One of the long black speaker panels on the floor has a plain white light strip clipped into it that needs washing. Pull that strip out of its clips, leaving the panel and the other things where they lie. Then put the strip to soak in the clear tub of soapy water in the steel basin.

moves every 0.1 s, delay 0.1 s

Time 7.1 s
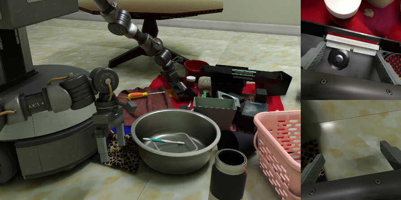C526 R470630427511597476470481407110e393591412 L541665634549587511521500402093e460568609

hold
L499502499500500501495
L499504499
L498505499501500501500
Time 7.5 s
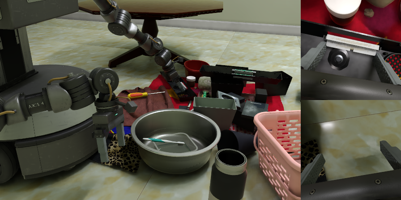C526 R470630427511597477470481407110e393591412 L541665634549587511521500402093e460568609

L498506499503500501500
L498506499506500502500
L497506499508500502500
L497507499509500502500
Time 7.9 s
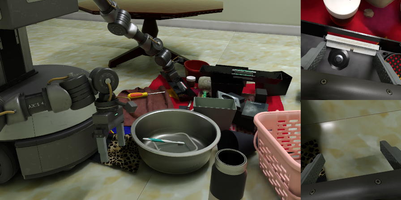C526 R470630427511597477470481407110e393591412 L541665634549586515521504402093e458568609

L497508499508500503500
L496509498507500503500
hold
hold
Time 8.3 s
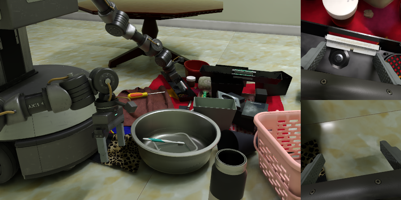C526 R470630427511597477470481407110e393591412 L541664634548585519522509403093e457569609

hold
L498504499504501503500
L499498499
R500499500 L499493500
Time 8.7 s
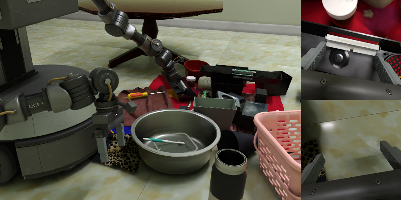C526 R470631427511597476470480407110e393591412 L541664634547586521522512403093e456569609

L500487499
L501474497
L502465492500501500500
L503463478499503501500
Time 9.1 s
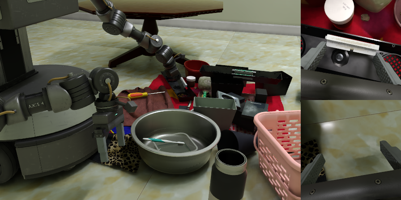C526 R470630427511597476470480407110e393591412 L541654632546586522521514403093e451567615

L502467463499505502500
L500467456500506502500e493495508
L497466456500507502500
L496467454499508502500
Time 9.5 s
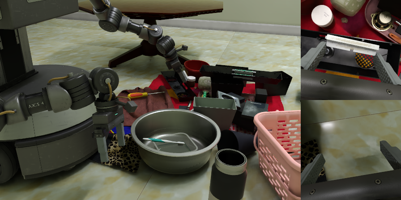C526 R470630427511597476470480407110e393591412 L541640616546587518512514402093e447565619

L494471451499509503500
L494479449499509503500
L494486446499510503500
L493492443499510504500
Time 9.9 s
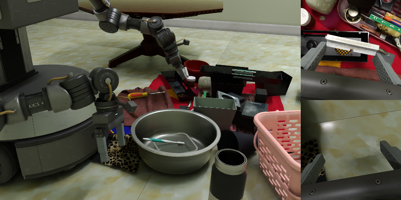C526 R470630427511597476470480407110e393591412 L539630594544589511499513401093e449568615

L493497443499510504500
L493499442499511504500
L493500442499511504500
L493500443499511504500
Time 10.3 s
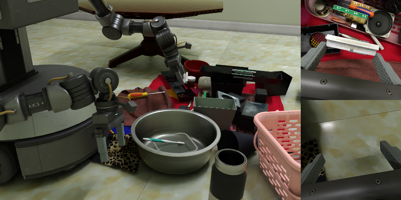C526 R470630427511597476470480407110e393591412 L536629570540591504483511402093e454574603

L493501442499512504500
L492501443499511503500
L491501443499511503500
L491500443499511504500
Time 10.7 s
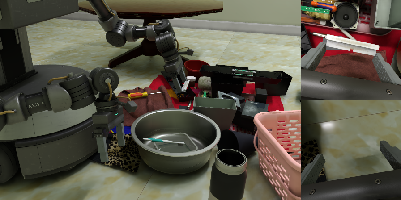C526 R470630427511597476470480407110e393591412 L533630546536593496467509406093e461579589

L491500444499511504500e522500467
L491500443499511504500e528492476
L490500444499511504500e531487479
L489499443499510504500e531485477
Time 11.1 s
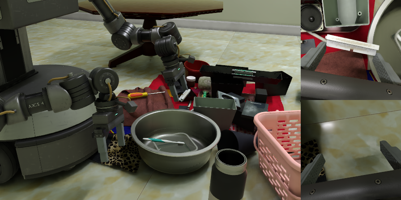C526 R470630427511597476470480407110e393591412 L530630522530595490451506413093e472576577

L489500445499510503500e530485475
L489500444499509503500e530483472
L488500444499509503500e528482469
L488501445499508503500e521485464
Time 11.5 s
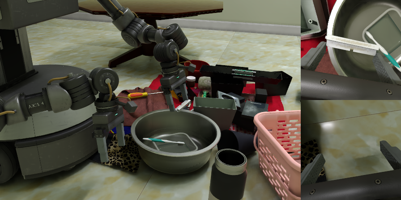C526 R470630427511597476470480407110e393591412 L525630499524596486440503420093e484569565

L488506446499508503500e510492461
L489517451499507502500
L490529457499506502500
L493536469
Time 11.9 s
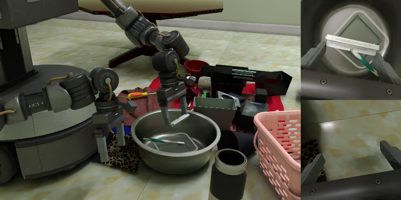C526 R470630427511597476470480407110e393591412 L521637478519597483432500426093e486568549

L495535480500502500500
L497528490
L499518496
L500508499
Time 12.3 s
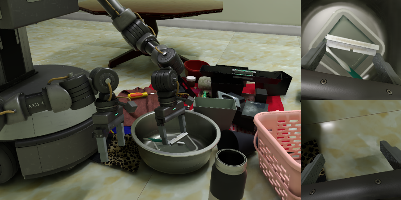C526 R470630427511597476470480407110e393591412 L519649472518597483431500428093e484569543

hold
L500500500
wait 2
L501504500
L502508500
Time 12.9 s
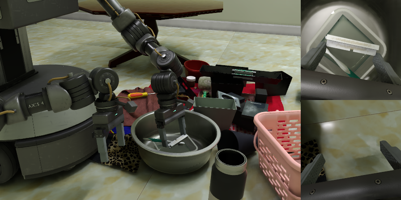C526 R470630427511597476470480407110e393591412 L520649472518597482431500428093e483569543

L502514500
L502519499
L501522500
L501521500
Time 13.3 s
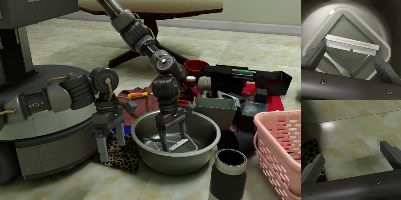C526 R470630427511597476470480407110e393591412 L520656472518597483431500428093e482570540

L500516500
L500510500
L500505500
hold
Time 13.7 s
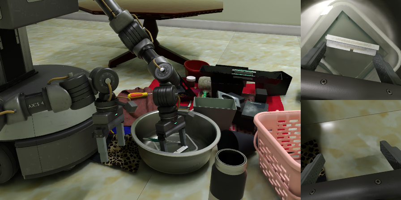C526 R470630427511597476470480407110e393591412 L521662472518597482431500428093e481570537

hold
hold
L500500500500500500510
L500500500500500500503
hold
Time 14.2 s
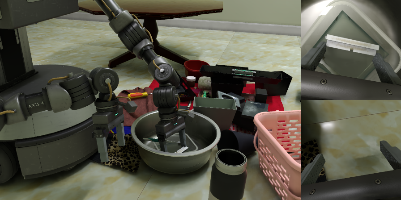C526 R470630427511597476470480407110e393591412 L521663472518597482431500428097e481570537

hold
L500497500
L500493500
L500484500
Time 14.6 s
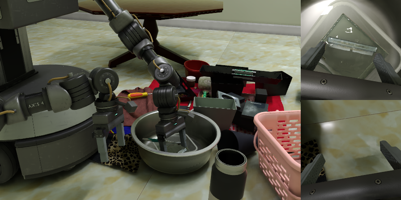C526 R470630427511597476470480407110e393591412 L520662472518597482431500428096e481570538

L500473500
L500462501500500500514
L500453500
L501452500
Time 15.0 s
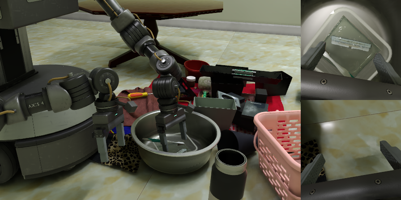C526 R470630427511597476470480407110e393591412 L520649472519597482431500428096e483569544

L501456500e509493501
L501467500
L501479500
L499489499
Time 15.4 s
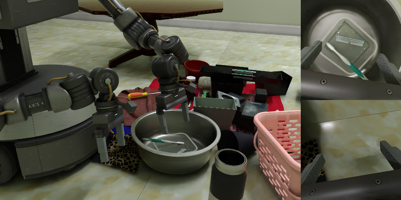C526 R470630427511597476470480407110e393591412 L521633472519597482431500428110e486567543

L499495500
L500499500500500500500
hold
hold
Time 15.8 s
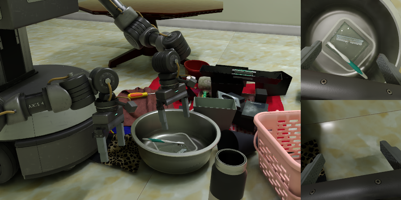C526 R470630427511597476470480407110e393591412 L521631472519597482431500428110e486567543

hold
hold
hold
hold
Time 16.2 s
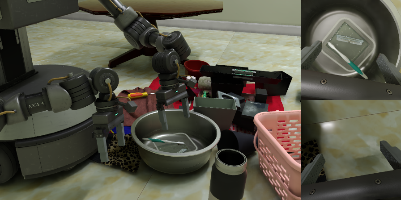C526 R470630427511597476470480407110e393591412 L521631472518597482431500428110e486567543

hold
hold
hold
hold
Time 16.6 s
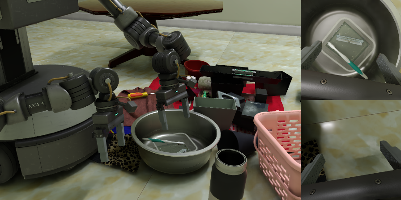C526 R470630427511597476470480407110e393591412 L521631472518597482431500428110e486567543

hold
hold
hold
hold
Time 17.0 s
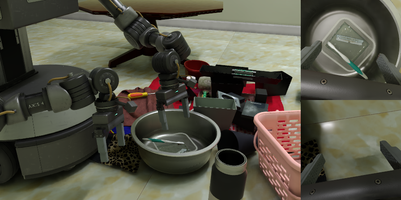C526 R470630427511597476470480407110e393591412 L521631472518597482431500428110e486567543

hold
hold
hold
hold
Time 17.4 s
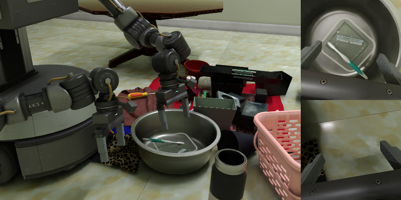C526 R470630427511597476470480407110e393591412 L521631472518597482431500428110e486567543

hold
hold
hold
hold
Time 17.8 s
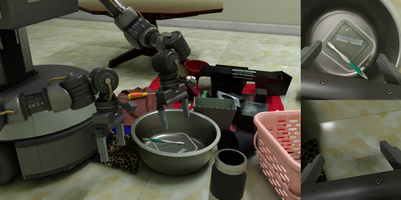C526 R470630427511597476470480407110e393591412 L521631472518597482431500428110e486567543

hold
hold
hold
hold
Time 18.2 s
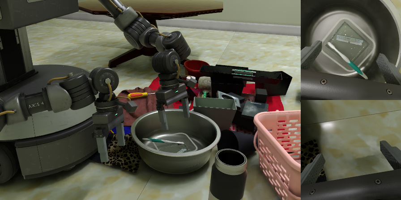C526 R470630427511597476470480407110e393591412 L521631472518597482431500428110e486567543

done
